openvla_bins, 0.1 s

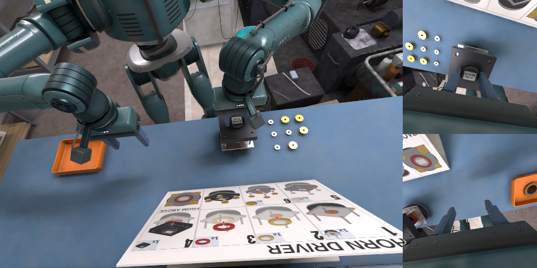R -179 22 492, 12 45 88, -99 11 8, 68. L 95 -37 521, 13 44 89, -99 12 9, 41. Base. Camera 587, -13 -44 -89

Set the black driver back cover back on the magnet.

128 128 128 128 128 128 157 128 129 129 128 128 128 58 128 128 128
